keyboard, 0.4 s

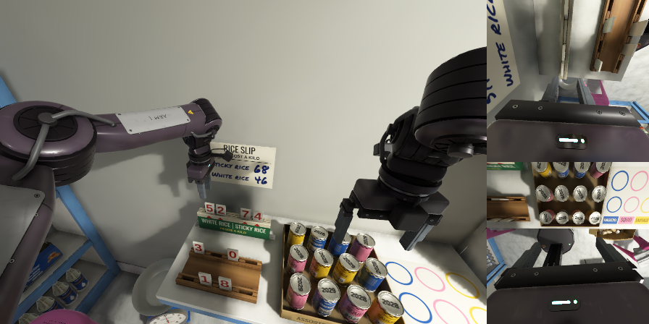R 241 305 223, 0 100 0, 99 0 -12, 110. L -131 419 496, 0 100 1, -21 1 -98, 36. Base. Camera 623, 0 52 85, 100 0 0

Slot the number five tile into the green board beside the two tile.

L> a6 r42 s25
